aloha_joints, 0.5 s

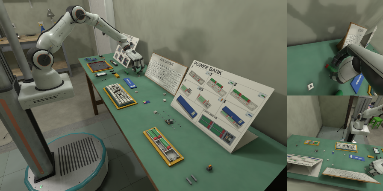R joints -19 46 80 -64 65 90, 749 103 35, 1 0 -100, 49 -87 0, 32, tips 21 39 177, 33 93 178, 9 93 178, -14 57 93, -30 55 84. Torso joints 523. Base. Camera 158 -1123 557, 40 77 -50, 88 -48 -3
[-0.331, 0.808, 1.401, -1.112, 1.130, 1.571, 0.24, 0.021, 0.039, 0.177, 0.033, 0.093, 0.178, 0.009, 0.093, 0.178, -0.014, 0.057, 0.093, -0.030, 0.055, 0.084, 0.523, 0.000, 0.000, 0.000]

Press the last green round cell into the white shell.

[-0.333, 0.838, 1.382, -1.115, 1.122, 1.585, 0.24, 0.021, 0.039, 0.177, 0.033, 0.093, 0.178, 0.009, 0.094, 0.179, -0.014, 0.057, 0.093, -0.030, 0.055, 0.084, 0.523, 0.000, 0.000, 0.000]
